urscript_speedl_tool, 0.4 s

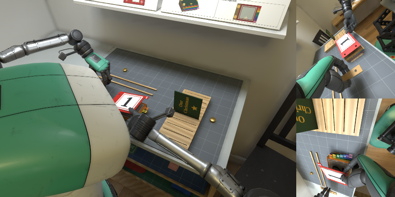R -98 575 497, -43 13 89, 12 99 -9, 0, tips 16 39 124, 17 54 125, 7 45 63, -10 43 56, -22 42 51. L -246 581 692, 0 100 0, -88 0 48, 20, tips 14 -29 124, 24 -64 126, 6 -64 126, -10 -42 59, -21 -41 54. Base. Camera 667, -4 71 70, 100 6 0

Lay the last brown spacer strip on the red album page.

speedl(in_tool([-0.003, 0.032, 0.003, 0.02, -0.01, 0.01]), a=5) # right
rq_move(255) # right
set_thumb([0.003, 0.000, 0.000]) # right
set_index([0.000, 0.000, 0.000]) # right
set_middle([0.000, 0.000, 0.000]) # right
set_ring([0.000, 0.000, 0.000]) # right
set_little([0.000, 0.000, 0.000]) # right
speedl(in_tool([0.000, 0.000, 0.000, 0.00, 0.00, 0.00]), a=5) # left
rq_move(241) # left
set_thumb([0.000, 0.018, 0.005]) # left
set_index([0.001, -0.005, 0.001]) # left
set_middle([0.001, -0.006, 0.003]) # left
set_ring([0.000, -0.001, -0.003]) # left
set_little([-0.001, -0.003, -0.005]) # left
set_base([0.000, 0.000, 0.000])
